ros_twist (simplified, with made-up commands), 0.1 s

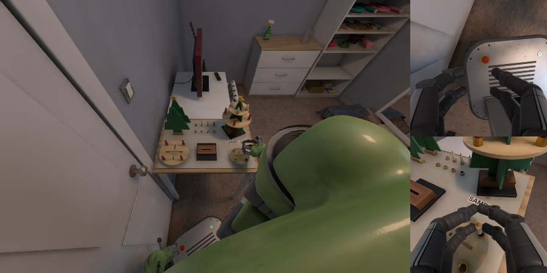R 369 -493 858, 80 0 -60, -1 -100 -1, 0, tips 18 -8 146, 18 5 146, -18 12 147, -18 -12 147. L 154 173 481, 5 -8 -100, -11 -99 8, 39, tips 18 28 147, 18 -28 147, -18 -28 147, -18 28 147. Base. Head -31 53. Camera 93 -39 1570, 51 -31 -80, -52 -86 0

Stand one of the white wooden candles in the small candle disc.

right_twist: {linear: {x: -0.004, y: -0.002, z: -0.002}, angular: {x: 0.00, y: 0.00, z: 0.00}}
right_gripper: {position: 0.000}
right_thumb: {thumb_x: 0.000, thumb_y: 0.000, thumb_z: 0.000}
right_index: {index_x: 0.000, index_y: 0.000, index_z: 0.000}
right_middle: {middle_x: 0.000, middle_y: 0.000, middle_z: 0.000}
right_ring: {ring_x: 0.000, ring_y: 0.000, ring_z: 0.000}
left_twist: {linear: {x: 0.000, y: 0.000, z: 0.000}, angular: {x: 0.00, y: 0.00, z: 0.00}}
left_gripper: {position: 0.040}
left_thumb: {thumb_x: 0.000, thumb_y: 0.000, thumb_z: 0.000}
left_index: {index_x: 0.000, index_y: 0.000, index_z: 0.000}
left_middle: {middle_x: 0.000, middle_y: 0.000, middle_z: 0.000}
left_ring: {ring_x: 0.000, ring_y: 0.000, ring_z: 0.000}
cmd_vel: {linear: {x: 0.000, y: 0.000}, angular: {z: 0.00}}
head: {pan: 0.00, tilt: 0.00}
